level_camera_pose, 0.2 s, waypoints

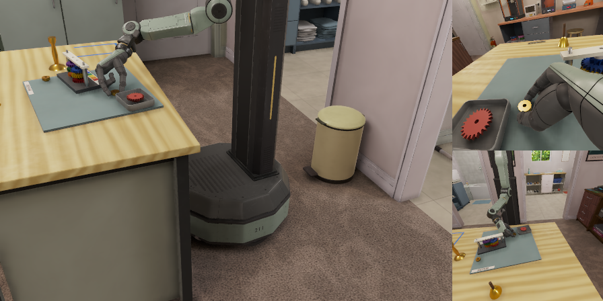R -390 651 1467, 28 71 -65, -92 1 -39, 13, tips 20 34 149, 20 79 150, 8 54 76, -13 52 68. Base. Camera 1418, 1 52 85, 100 -2 0
R402663617528571435408501461013t500500500i500500500m500500500r500500500 B500500500

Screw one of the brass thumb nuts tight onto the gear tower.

R403663616528571435408500461015t500499500m500500501r500499500
